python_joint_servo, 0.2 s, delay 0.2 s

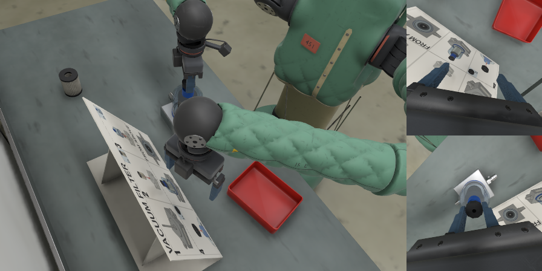R joints -36 133 49 123 121 -76 102, 607 -216 179, 0 0 -100, 69 73 0, 36. L joints 107 21 -91 81 105 -98 61, 847 -18 208, 0 0 -100, 0 100 0, 110. Torso joints 444. Camera 1153 170 897, -49 -28 -82, -60 79 9
right.servo_j([-0.622, 2.328, 0.860, 2.145, 2.111, -1.322, 1.789])
right.gripper.move(0.036)
left.servo_j([1.871, 0.361, -1.581, 1.412, 1.826, -1.705, 1.067])
left.gripper.move(0.110)
torso.move(0.444)

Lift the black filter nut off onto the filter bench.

right.servo_j([-0.728, 2.275, 0.998, 2.143, 2.057, -1.407, 0.920])
right.gripper.move(0.000)
left.servo_j([1.872, 0.360, -1.580, 1.411, 1.828, -1.706, 1.066])
torso.move(0.443)
